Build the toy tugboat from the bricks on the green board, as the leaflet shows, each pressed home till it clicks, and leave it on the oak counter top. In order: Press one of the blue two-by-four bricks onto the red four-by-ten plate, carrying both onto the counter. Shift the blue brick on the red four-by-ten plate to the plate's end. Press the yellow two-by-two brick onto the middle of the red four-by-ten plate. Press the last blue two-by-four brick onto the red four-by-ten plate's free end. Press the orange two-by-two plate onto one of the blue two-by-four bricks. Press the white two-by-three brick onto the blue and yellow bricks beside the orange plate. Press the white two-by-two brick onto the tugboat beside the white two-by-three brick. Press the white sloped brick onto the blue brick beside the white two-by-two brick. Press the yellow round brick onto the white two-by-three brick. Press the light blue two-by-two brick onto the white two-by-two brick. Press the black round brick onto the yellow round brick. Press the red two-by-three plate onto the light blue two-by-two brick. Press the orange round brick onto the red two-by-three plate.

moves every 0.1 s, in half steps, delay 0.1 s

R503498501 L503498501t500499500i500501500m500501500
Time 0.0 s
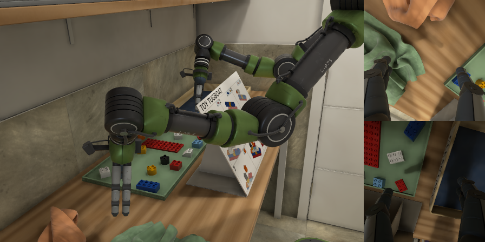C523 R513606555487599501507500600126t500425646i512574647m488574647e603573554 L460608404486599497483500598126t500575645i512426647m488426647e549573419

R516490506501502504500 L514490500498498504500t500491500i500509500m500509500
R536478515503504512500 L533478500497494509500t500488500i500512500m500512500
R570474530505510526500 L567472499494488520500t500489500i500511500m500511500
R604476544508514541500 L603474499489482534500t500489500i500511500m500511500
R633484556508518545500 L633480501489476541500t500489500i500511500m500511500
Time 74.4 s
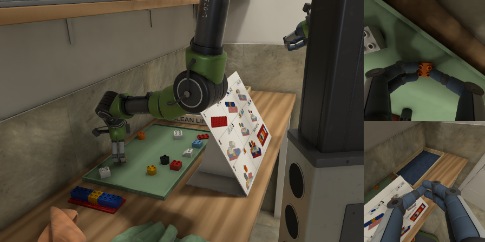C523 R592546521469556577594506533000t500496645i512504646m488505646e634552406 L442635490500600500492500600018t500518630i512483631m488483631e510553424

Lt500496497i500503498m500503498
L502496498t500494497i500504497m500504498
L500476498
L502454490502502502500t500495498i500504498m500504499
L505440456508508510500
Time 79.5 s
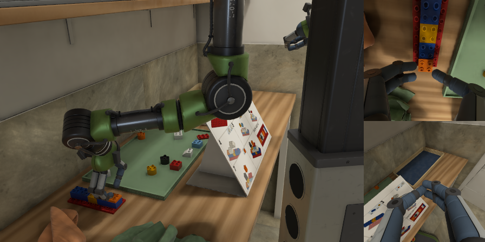C523 R592546521469556577594506533000t500496645i512504646m488505646e634552406 L448626427502600500540499591026t500522628i512478630m488479630e524554416

hold
hold
hold
hold
Lt500507506i500494506m500494506
Lt500522515i500478515m500479514
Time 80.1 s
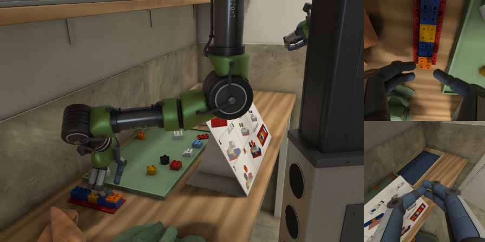C523 R592546521469556577594506533000t500496645i512504646m488505646e634552406 L448624427502600500540499592031t500525630i512477630m488476631e524554416

Lt500539517i500461517m500461516
Lt500539510i500457509m500457509
Lt500526503i500471502m500470502
Lt500514499i500485499
Lt500507498i500495499m500495499
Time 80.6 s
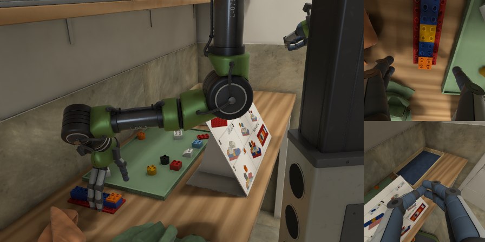C523 R592546521469556577594506533000t500496645i512504646m488505646e634552406 L448624427502600500540499592120t500568647i512431647m488431647e524554416

Lt500504499
L500496502t500497499i500504500m500505500
L496486518502504504500t500488500i500512500m500513500
L487474542502510510500i500512500
L480472580507518526500t500489500i500511500m500511500
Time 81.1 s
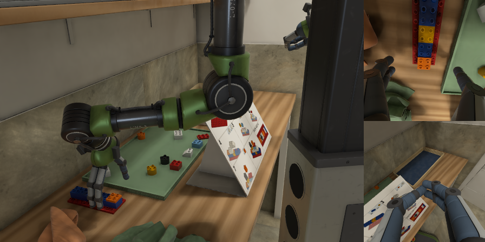C523 R592546521469556577594506533000t500496645i512504646m488505646e634552406 L447623429501600501541499591115t500567646i512434647m488435647e524554416

L476476616513526540500t500489500i500511500m500512500
L477486642521532550500t500489500i500511500m500512500
L481490654525538553500t500489500i500511500m500512500
L491496658523540540500t500489500i500511500m500512500
L497496662517542526500t500489500i500511500m500512500
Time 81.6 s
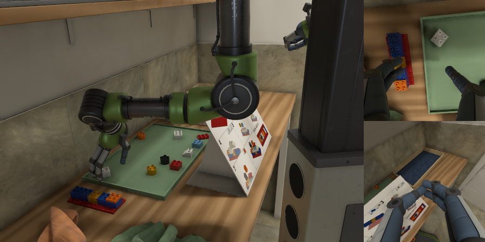C523 R592546521469556577594506533000t500496645i512504646m488505646e634552406 L443619450478597511556503583085t500552646i512449647m488450647e529554415

L509498662510544514500t500489500i500511500m500512500
L521500662506544508500t500489500i500512500m500510500
L537500661502544504500t500495500i500505500m500505500
L551498657496544498500t500495500i500505500m500504500
L567498653480546484500t500497499i500502499
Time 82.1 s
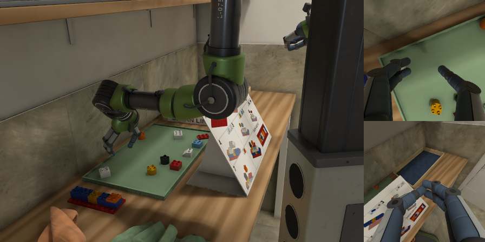C523 R592546521469556577594506533000t500496645i512504646m488505646e634552406 L445619486472593525578507562055t500537646i512464647m488465647e522554416

L579496648463546469500t500492498i500506499m500506499
L591496640457544469500t500497500i500502500m500502500
L601494632460542477500t500500501m500499500
L616496620474542487500t500503501m500498500
L626496609486540498500t500502500
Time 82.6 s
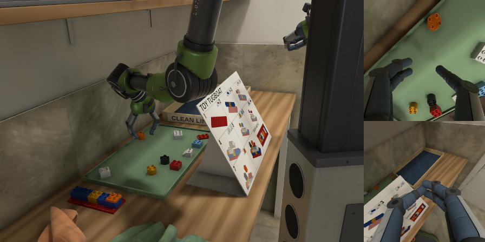C523 R592546521469556577594506533000t500496645i512504646m488505646e634552406 L462619514493599508594504534048t500533646i512467647m488468647e505550435

L632498595498538502500
L630502583502536504500
L613508566502530504500
L587512550500522502500
L553512529
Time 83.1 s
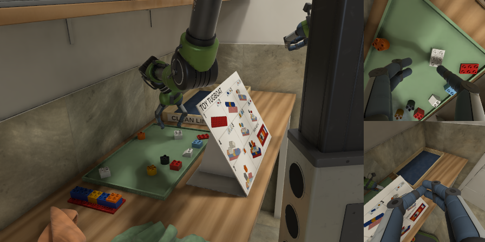C523 R593546521469556577594506533000t500496645i512504646m488505646e634552406 L487620532493600507599507510049t500534645i512467647m488468646e507547448

hold
hold
hold
hold
hold
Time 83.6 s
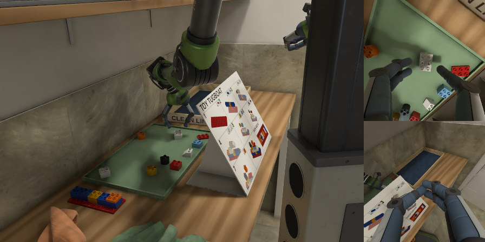C523 R592546521469556577594506533000t500496645i512504646m488505646e634552406 L491621535493600506600507506049t500534645i512467647m488468646e508546451

L500520500494500498500t500495500i500505500m500505500
L500542500488500496500
L500552500486500496500t500495500i500505500
L500548500t500495500i500505500m500505500
L500530498t500495500i500505500m500505500
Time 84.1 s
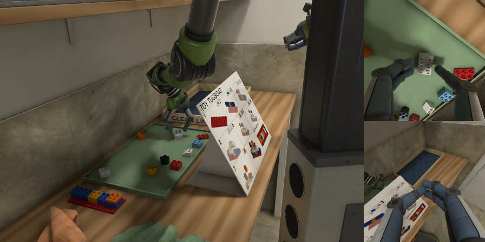C523 R593546521469556577594506533000t500496645i512504646m488505646e634552406 L491627535495600501600505506040t500529645i512472647m488472646e507544456

Lt500495500i500505500
Lt500495500i500505500m500504500
Lt500495500i500505500m500504500
Lt500499500i500506500m500504500
L502496498t500495498i500504498m500503499
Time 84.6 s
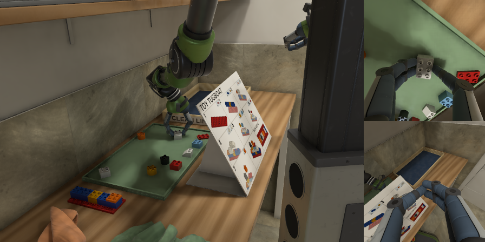C523 R592546521469556577594506533000t500496645i512504646m488505646e634552406 L491630535495600500600505506029t500523646i512478647m488477647e506542459

L500474498t500485494i500512496m500511497
L496448494500498500500t500474489i500518493m500517494
L471426469500490500500t500473488i500521492m500520493
L443422441498478500500m500521492
L416438410492468498500i500522492
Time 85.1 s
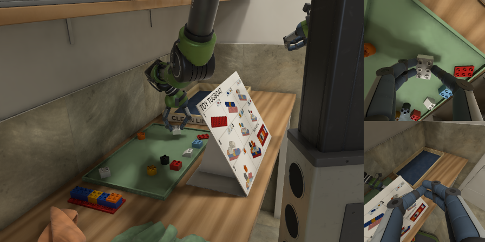C523 R592546521469556577594506533000t500496645i512504646m488505646e634552406 L489623533495600500600505508025t500521644i512479647m488478646e506544455

L400458394484462496500
L394478382482458494500
L395490376486456496500
L401496368504454506500
L409500360524454518500
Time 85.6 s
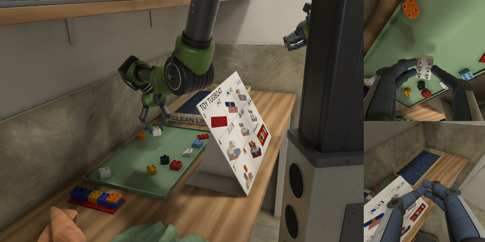C523 R592546521469556577594506534000t500496645i512504646m488505646e634552406 L469616511500600491594504534025t500521644i512479647m488478646e504548443

L419500352541456535500
L429498347549456545500
L435496345543456545500
L439496347531456539500
R502500500 L443498347515456526500
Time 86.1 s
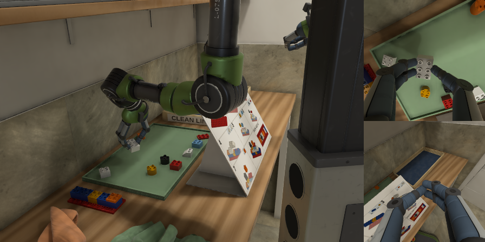C523 R592545520469556577594506534000t500496645i512504646m488505646e634552406 L453616483477596514577509563025t500521644i512479647m488478646e521554417

L447500347502456512500
L451500347488454490500
L453502345477454472500
L459508347473454455500
L465516353475456451500
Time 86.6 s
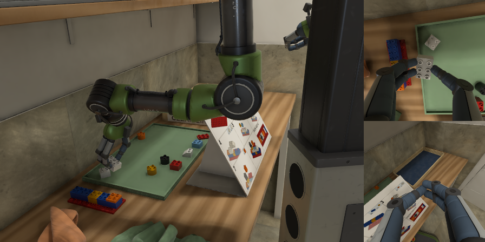C523 R593546521469556577594506534000t500496645i512504646m488505646e634552406 L442616452475597504554511583025t500521644i512479647m488478646e531554413

L476528379483466462500
L486536414488476476500
L493530452
L498516478496494496500
L500504492
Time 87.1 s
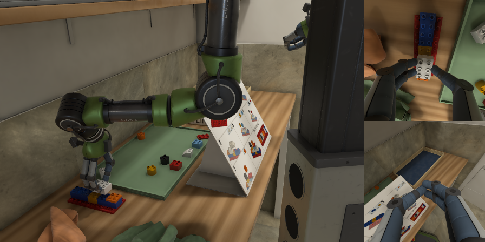C523 R592546521469556577594506534000t500496645i512504646m488505646e634552406 L439621433496600492540509591025t500521644i512479647m488478646e520554416

hold
hold
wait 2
L500508498502498498500t500476489i500522491
L500514498
L500516498504498498500
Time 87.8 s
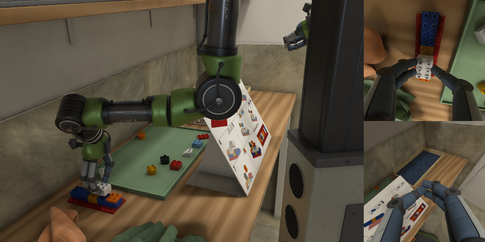C523 R592546521469556577594506533000t500496645i512504646m488505646e634552406 L439622432497600491539509592025t500521644i512479646m488478646e519554416

L500514498502498498500
L500514498
L500514498
hold
hold
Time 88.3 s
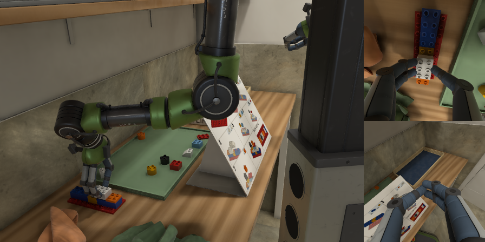C523 R592546521469556577594506533000t500496645i512504646m488505646e634552406 L438625432498600493538508592025t500521644i512479646m488478646e518554416

hold
hold
L502518498
L502526498
L502532498t500477490m500522491
L502530498t500475489i500521492m500520493
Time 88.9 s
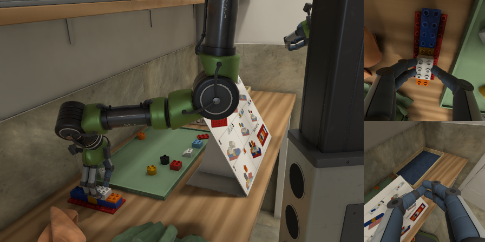C523 R593546521469556577594506533000t500496645i512504646m488505646e634552406 L438627432498600493537508592025t500521644i512479646m488478646e517554416

L502530498
L500528498
L500516498
L500504498
L502502498
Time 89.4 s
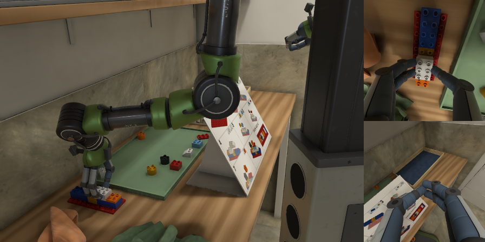C523 R593546520469556577594507533000t500496645i512504646m488505646e634552406 L438627432497600493537508592025t500520643i512478645m488478645e517554416

hold
hold
hold
hold
L500502498t500487496i500511497m500511497
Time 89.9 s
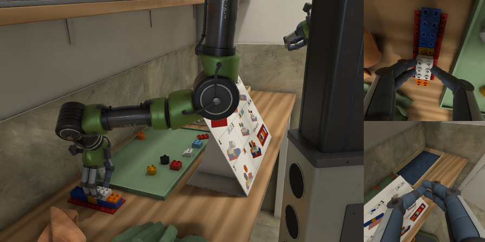C523 R593546521469556577594506533000t500496645i512504646m488505646e634553406 L438627432498600492537508592025t500520643i512478646m488478646e518554416

Lt500501500i500501500m500501500
L500500498t500501500i500499500m500499500
L502496498t500502500i500497500m500497500
L502478500t500503500i500496500m500496500
L500458508502494502500t500508500i500492500m500492500
L493446540508474514500t500509501
L488448576517450526500i500494500
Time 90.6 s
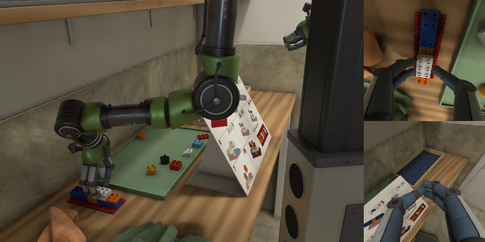C523 R592546521469556577594506533000t500496645i512504646m488505646e634552406 L438625432498600492537508592033t500524644i512474646m488474646e518554416

L484464608525430531500t500504501
L479478626529418527500t500502501
L475494630524414508500
L473506625516418492500
L478518604510434486500t500501500m500499500
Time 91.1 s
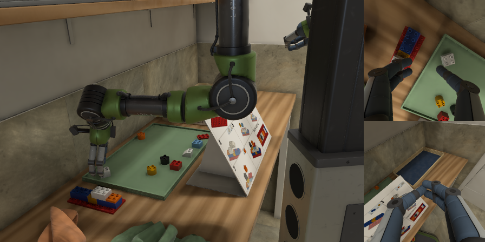C523 R593546521469556577594506533000t500496645i512504646m488505646e634552406 L435617449484599501499499600048t500533645i512468646m488468646e528554415

L482526576508452490500
L491522544506472496500
hold
hold
hold
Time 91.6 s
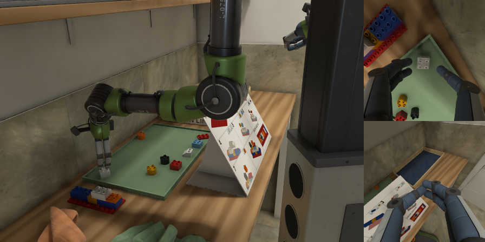C523 R592546521469556577594506533000t500496645i512504646m488505646e634552406 L431621467490600502462495592049t500534645i512468646m488467646e522554416

hold
hold
L500520498492500488500t500495500i500504500m500504500
L500540498486500478500
L500552498486500476500i500504500m500504500
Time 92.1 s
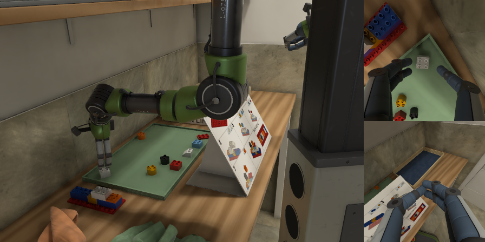C523 R592546521469556577594506533000t500496645i512504646m488505646e634552406 L432621467490599502461494592049t500534645i512468646m488467646e522554416

L500548498t500495500i500504500m500504500
L500532498496500492500t500495500i500504500m500504500
Lt500495500i500504500m500504500
Lt500495500i500504500m500504500
Lt500495500i500504500m500504500
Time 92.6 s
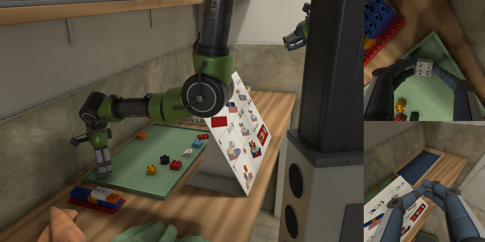C523 R592546521469556577594506533000t500496645i512504646m488505646e634552406 L432630467502600495461505592034t500526645i512474646m488474646e514554419

Lt500495500i500504500m500504500
L500494498t500501500i500500501m500500501
L500476498t500491496i500506498m500506498
L500454494500502502500t500481492i500515495m500515495
L501430472502520506500t500473487i500521492m500521492
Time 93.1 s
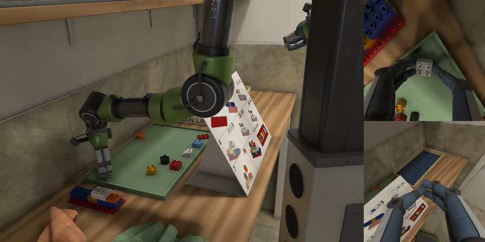C523 R592546521469556577594506533000t500496645i512504646m488505646e634552406 L432630467502600495461505592029t500522645i512476647m488476647e514554419

L501418444502540512500t500475489
L500432410502566522500i500521493m500521493
L496454384497584528500
L493480374492594510500
L488496380484592488500
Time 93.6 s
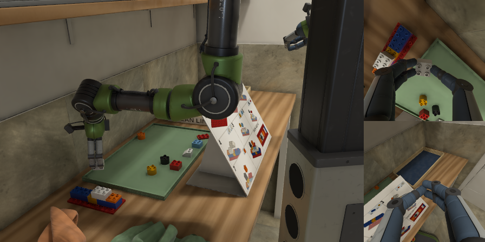C523 R592546521469556577594506533000t500496645i512504646m488505646e634552406 L431618458493600497482502598025t500520644i512477646m488477646e521554416

L490510402482574478500
L491520428484554480500
L497518458492532488500
hold
hold
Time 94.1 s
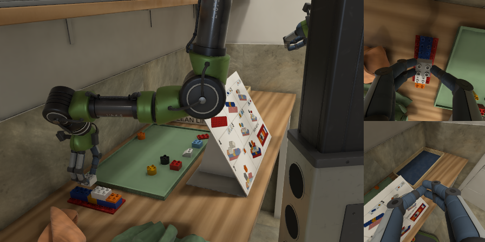C523 R592546521469556577594506534000t500496645i512504646m488505646e634552406 L429618437495600492535509593025t500520644i512477646m488477646e511553417

hold
L502498498
hold
L500504498498500500500
L498512500
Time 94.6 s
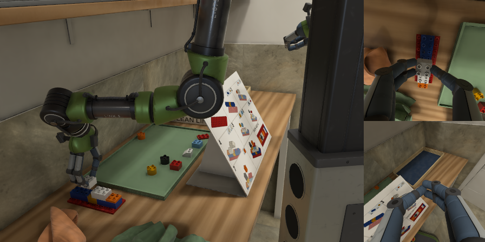C523 R592546521469556577594506533000t500496645i512504646m488505646e634552406 L429619436496600492539509592025t500520644i512477646m488477646e510553417

L500520500
L502526500t500477490i500521492m500521492
L504528498
L504522498
L502518498
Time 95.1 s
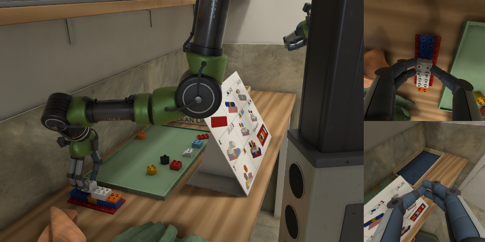C523 R592546521469556577594506533000t500496645i512504646m488505646e634552406 L429623436497600491539510592025t500520644i512477646m488477646e509553417

L502516498
L502514498
hold
hold
hold
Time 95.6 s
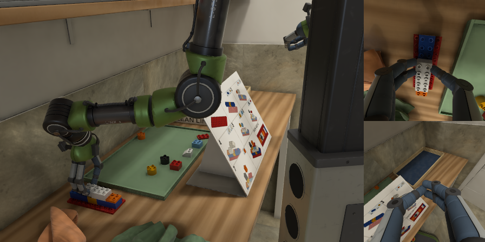C523 R592546521469556577594506533000t500496645i512504646m488505646e634552406 L429626436496600491539510592025t500520644i512477646m488477646e509553417

hold
L502516498
L502526498
L502530498
L502530498t500476489i500520493m500520493
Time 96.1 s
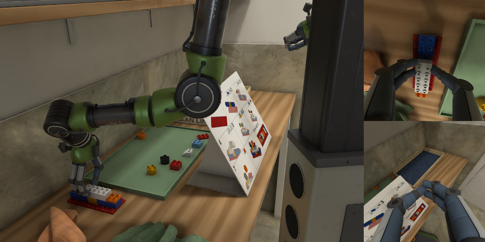C523 R593546521469556577594506533000t500496645i512504646m488505646e634552406 L429627436496600491539510592025t500520644i512477646m488477646e508553417

hold
hold
L500516496
L502504496
L502502498
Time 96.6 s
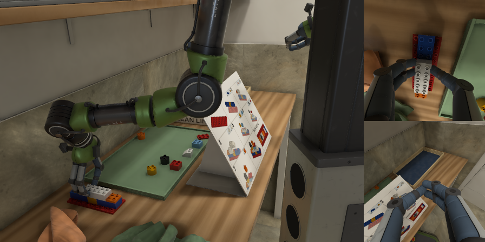C523 R593546520469556577594507533000t500496645i512504646m488505646e634552406 L429627436495599491539510592025t500519643i512477645m488477645e508553417

hold
hold
L502504496500500500500
hold
hold
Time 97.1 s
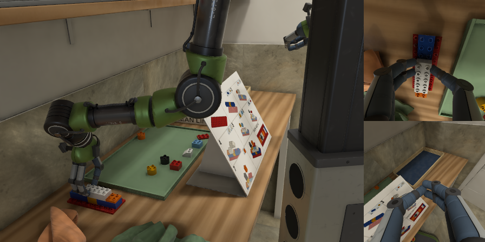C523 R593546521469556577594506533000t500496645i512504646m488505646e634553406 L429627436496599491539510592025t500519643i512477646m488477646e509553417

L500502498t500488496i500511497m500511497
L500500498t500499500i500501500m500501500
Lt500501500i500499500m500499500
L502494498t500502500i500497500m500497500
L502474498t500503500i500496500m500496500
L506446502502506502500t500510501i500492500m500492500
L522418514506530512500t500514501i500491500m500491500
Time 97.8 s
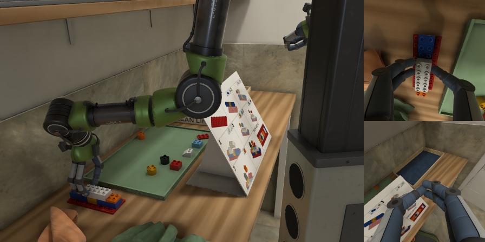C523 R592546521469556577594506533000t500496645i512504646m488505646e634553406 L429625436496599491539510592033t500523643i512473646m488473646e509553417

L541406529512558522500t500512502
L563422543517586536500
L575446554519606546500t500503501i500498501m500498501
L585472562517618552500t500502500
L587488568511626552500
